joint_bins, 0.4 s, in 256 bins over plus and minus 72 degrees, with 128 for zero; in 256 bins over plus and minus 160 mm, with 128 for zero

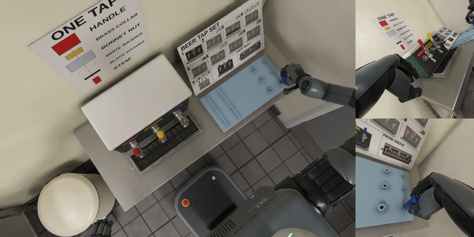R joints -16 88 -51 81 -42 -13 159, 325 -609 870, 1 0 -100, 82 -57 1, 17, tips 17 30 123, 25 65 125, 6 63 125, -13 40 63. L joints -40 41 9 92 -48 58 68, 330 371 976, 37 -39 -84, -61 59 -54, 22, tips 17 -27 123, 25 -66 124, 6 -66 125, -14 -66 121. Torso joints 843. Base. Camera 316 44 2107, 15 -13 -98, -65 -76 0

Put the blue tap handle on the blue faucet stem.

128 129 128 129 128 128 128 5 128 128 128 128 128 128 128 128 128 128 128 125 128 128 128 128 128 128 128 59 128 128 128 128 128 128 128 128 128 128 128 128 128 128 128 128
